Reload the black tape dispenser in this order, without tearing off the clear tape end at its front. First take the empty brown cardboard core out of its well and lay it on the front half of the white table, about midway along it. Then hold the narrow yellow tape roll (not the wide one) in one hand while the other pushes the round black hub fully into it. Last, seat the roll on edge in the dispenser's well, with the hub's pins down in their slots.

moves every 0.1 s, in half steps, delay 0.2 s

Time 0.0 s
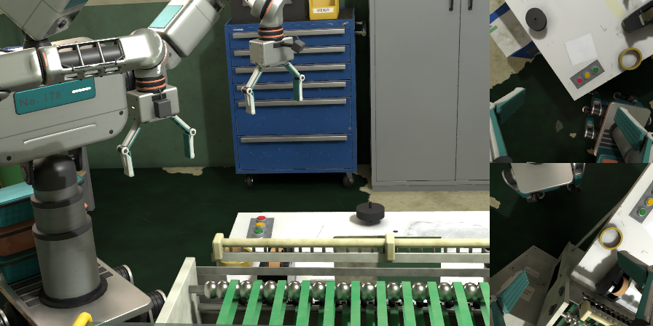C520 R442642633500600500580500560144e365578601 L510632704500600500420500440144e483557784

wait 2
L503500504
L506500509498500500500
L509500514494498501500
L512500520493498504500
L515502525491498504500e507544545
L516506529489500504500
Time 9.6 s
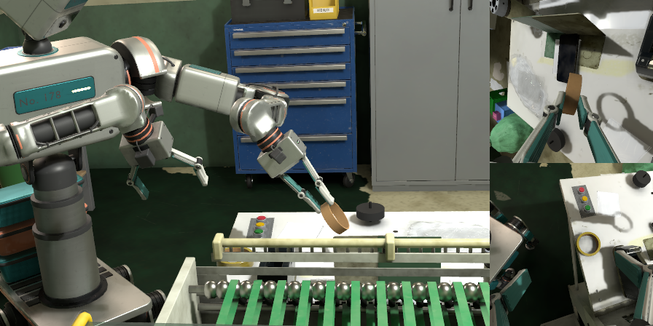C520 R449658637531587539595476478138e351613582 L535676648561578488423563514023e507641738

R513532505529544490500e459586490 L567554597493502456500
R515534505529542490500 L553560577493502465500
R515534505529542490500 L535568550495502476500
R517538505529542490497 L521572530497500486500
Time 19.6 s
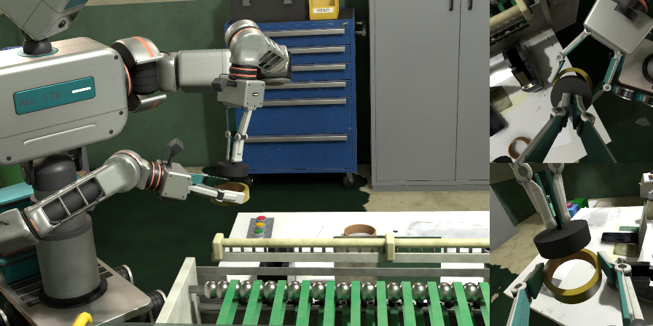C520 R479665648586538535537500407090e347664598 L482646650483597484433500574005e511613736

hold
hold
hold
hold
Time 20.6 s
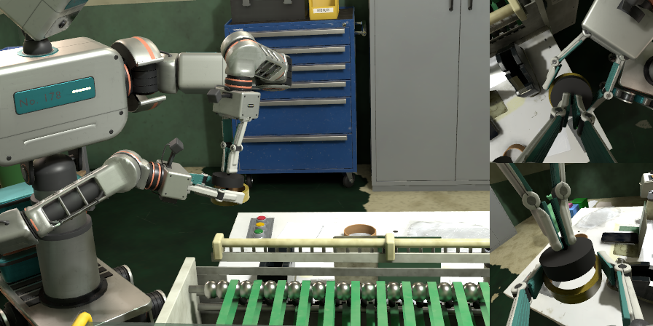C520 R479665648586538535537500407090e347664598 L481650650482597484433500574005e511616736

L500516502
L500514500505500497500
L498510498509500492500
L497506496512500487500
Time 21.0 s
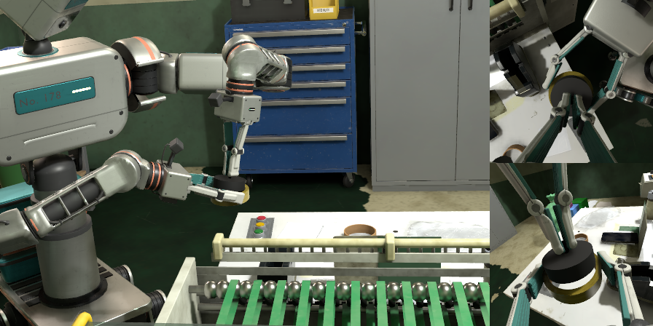C520 R479665648586538535537500407090e347664598 L481652650483597485433499575005e511617736

L495504497513500485500
L495502497515500483500
L495504495515500483500
L497504495515500483500
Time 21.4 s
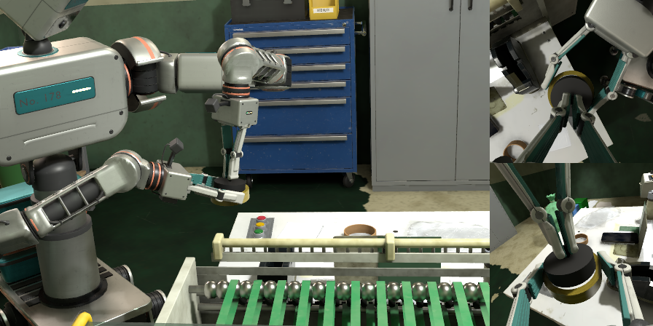C520 R479665648586538535537500407090e347664598 L481654649488599491433499575005e510614731

L495508495513500485500
L495510497510500488500
L495512497508500490500
L498514498
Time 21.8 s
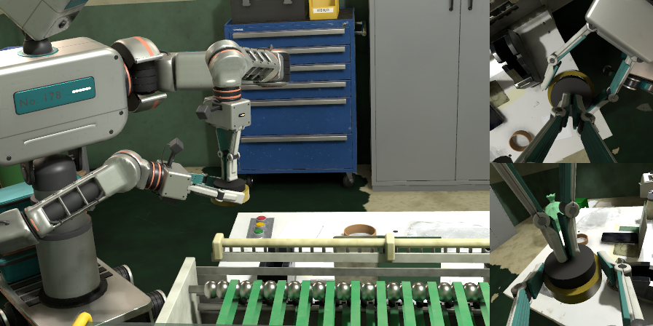C520 R479665648586538534537500407090e347664598 L480655649497600499433499574005e509610726

L498516498
L500516498e499516496
L500518500e500518498
L500516500e500518498
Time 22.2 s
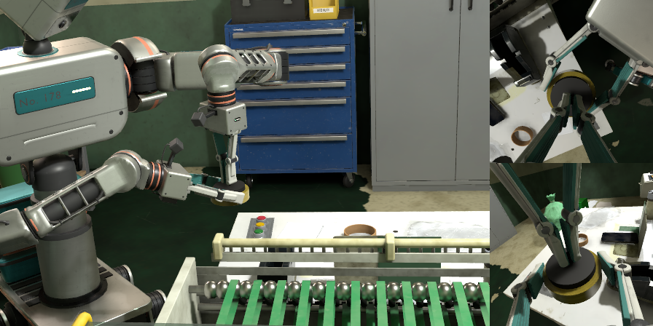C520 R479665648586538535537500407090e347664598 L479657648500600502433499574005e509611724

L500508500
L500498500
L500492500
hold
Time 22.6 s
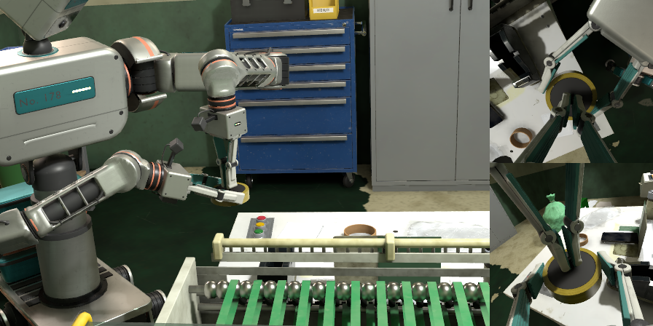C520 R479665648586538535537500407090e347664598 L479659648500600502433499574005e509613724

hold
hold
L500496500500500500515
hold
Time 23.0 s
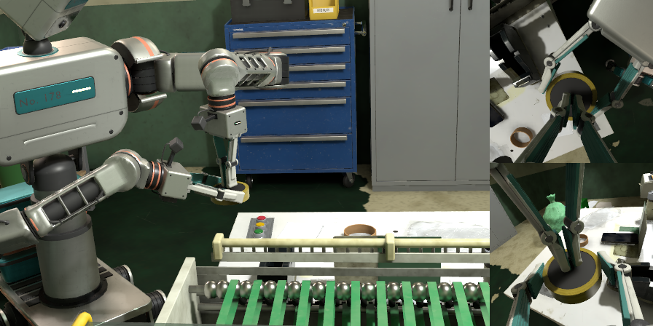C520 R479665648586537535537500407090e347664598 L479658648501600502433499574005e509612724

hold
hold
L500500500500500502512
L500494500
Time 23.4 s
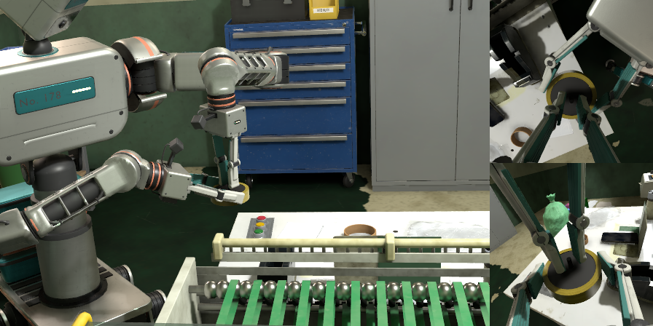C520 R479665648586538535537500407090e347664598 L479658648501600502433499575021e509612724

L500486500500500500506
L500474500
L500464500500498500508
R500500500484494493500 L501456504495498503500
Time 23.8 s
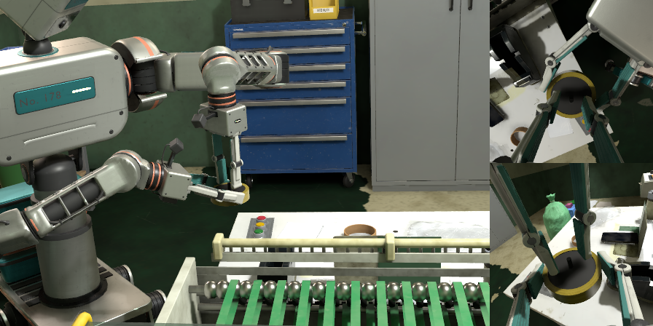C520 R479665648586538535537500407090e347664598 L479656648500600501433499575039e509610724

R500500500464484485500 L506450507489496508504
R500500500436472474500 L509454513484494511500
R500500500411460463500 L509462516480492514500
R500500500391452457500 L512474518477490517500
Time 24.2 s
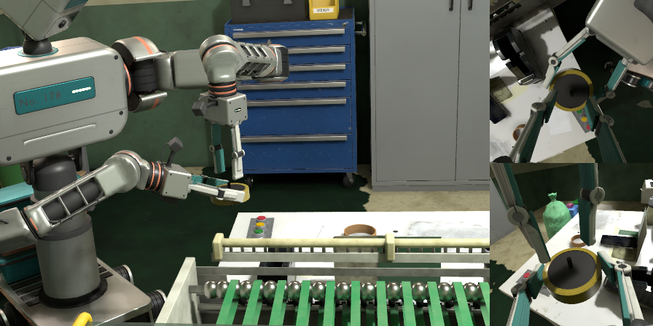C520 R479665648586537534542484411090e347662596 L480649649497600497432500573052e509607727

R500500500382448453500e508400447 L512484520475490519500
R500500500380446451500 L515494521473490520500
R498500498378446454500 L515498521471490520503
R498500498389450457500 L512502520471490520500
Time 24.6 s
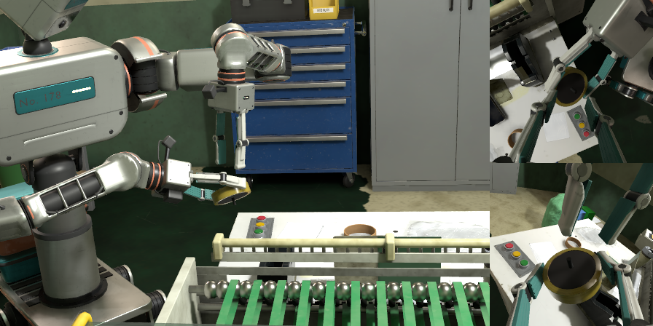C520 R479665648586537534550436442090e347653590 L481646651490599486429502570052e511610734

R498500498404458462500 L513504522471490520504
R500500498435468464500 L515504521471488520500
R500498500468474466500 L515504521473488520500
R500498500497478466500 L515502521473488520500
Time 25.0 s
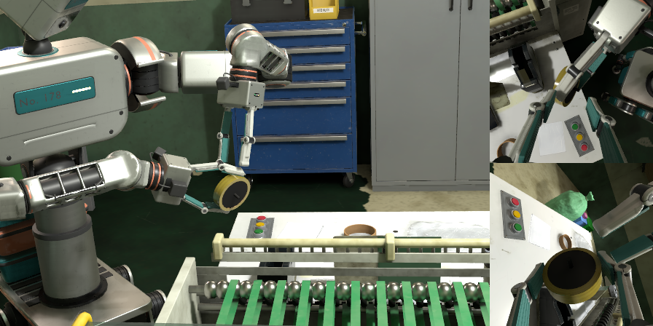C520 R479665648586537535540408500090e349638585 L483646655481594471425505566056e512617748

R498496502512480467500 L515502521473490520503
R498496502517480466500 L513504522471490520500
R500494502519482465500 L515504521471490520500
R500496500521482465500 L514506518471490520500
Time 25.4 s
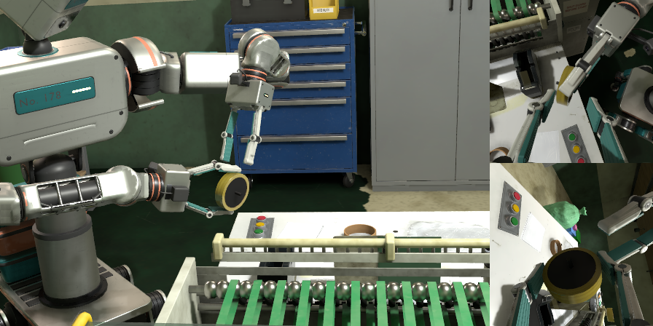C520 R479665649587522545520402508090e347638584 L486647658473585455420506560059e510622766

R498496500521482465500 L511508516473490520500
R498496500521480463500e513536522 L508510511473490520500
R498494502519480463500 L507514507475490517497
R496498503515484472500 L501520496480492514500
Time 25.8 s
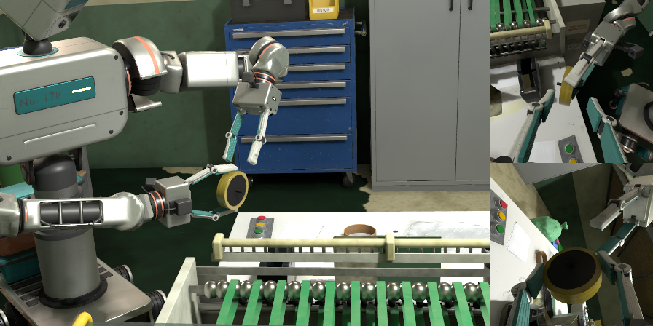C520 R479664648584500554501400499090e348642585 L487648661467575442416505554058e506622780

L495526485486494509497
L489530476491496506500
L487532474
R500498500502500498500 L487528474
